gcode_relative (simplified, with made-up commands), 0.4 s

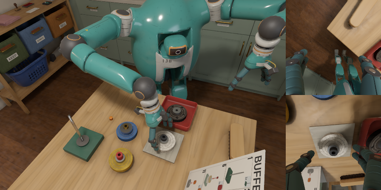R 526 -184 60, 14 19 -97, -78 63 1, 98, tips 0 -58 145, 12 57 147, -12 57 146. L 445 198 150, 0 0 -100, 0 -100 0, 126, tips 0 75 145, 12 -74 147, -12 -74 147. Base. Camera 919 -295 690, -70 10 -71, 21 97 -8

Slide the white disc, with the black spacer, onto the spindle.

T1 G91 G1 X-1.1 Y0.0 Z-13.9 A0.0 B0.0 C0.0 S98.6
